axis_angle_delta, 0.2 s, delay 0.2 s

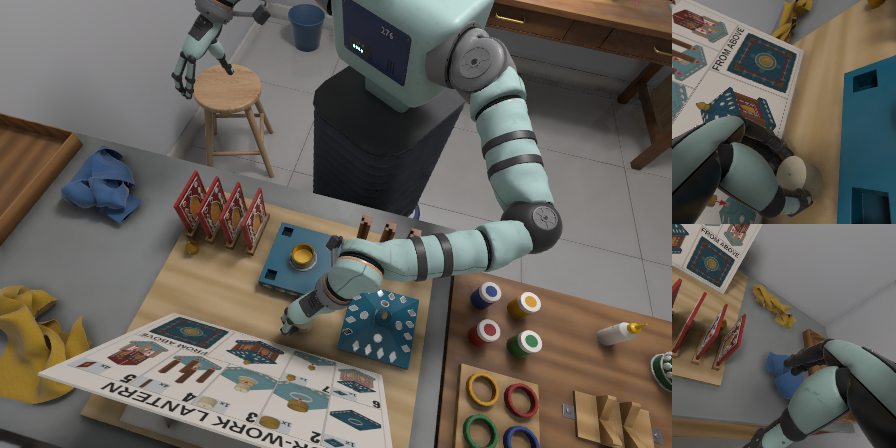R 451 -135 1052, 0 0 -100, 100 0 0, 81, tips 13 -10 103, 18 89 104, 3 90 105. L 596 288 843, 0 0 -100, -96 26 0, 32, tips 13 -16 104, 18 -60 105, 3 -60 105. Base. Camera 721 430 1543, -40 -30 -87, -70 71 7

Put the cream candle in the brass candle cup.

right position: 0.0 0.0 0.0
left position: -0.1 -0.1 2.0; gripper: 1.7; thumb: 0.0 -0.9 -0.1; index: -0.1 0.5 -0.1; middle: 0.1 0.3 -0.1
base: 0.0 0.0 0.0
